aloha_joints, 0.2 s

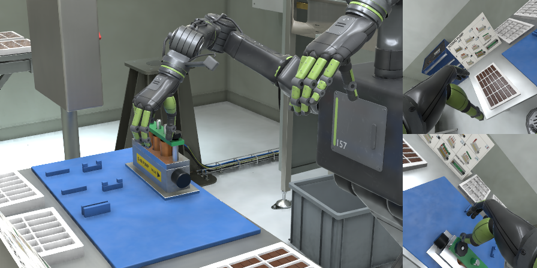R joints 135 61 -117 115 91 -65 41, 465 -238 162, 0 -1 -100, 97 23 -1, 47, tips 17 16 125, 23 78 125, 7 79 125, -10 40 66, -22 39 60. L joints -3 137 47 108 122 -77 47, 372 210 343, 0 0 -100, -100 0 0, 96, tips 15 12 123, 21 -106 124, 4 -106 125, -13 -107 122, -28 -104 102. Torso joints 360. Base. Camera 1031 990 625, -46 -83 -32, -87 49 -1
[-0.052, 2.394, 0.814, 1.881, 2.131, -1.338, 0.827, 1.00, 0.015, 0.012, 0.123, 0.021, -0.106, 0.124, 0.004, -0.106, 0.125, -0.013, -0.107, 0.122, -0.028, -0.104, 0.102, 2.354, 1.066, -2.035, 2.015, 1.581, -1.137, 0.718, 0.49, 0.017, 0.016, 0.125, 0.023, 0.078, 0.125, 0.007, 0.079, 0.125, -0.010, 0.040, 0.066, -0.022, 0.039, 0.060, 0.360, 0.000, 0.000, 0.000]

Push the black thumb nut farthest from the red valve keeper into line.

[-0.051, 2.395, 0.815, 1.878, 2.132, -1.340, 0.826, 1.00, 0.015, 0.012, 0.123, 0.021, -0.106, 0.124, 0.004, -0.106, 0.125, -0.013, -0.107, 0.122, -0.028, -0.104, 0.102, 2.380, 1.078, -2.066, 2.014, 1.593, -1.127, 0.694, 0.53, 0.011, 0.012, 0.124, 0.024, 0.078, 0.125, 0.007, 0.079, 0.125, -0.010, 0.040, 0.066, -0.021, 0.039, 0.060, 0.359, 0.000, 0.000, 0.000]
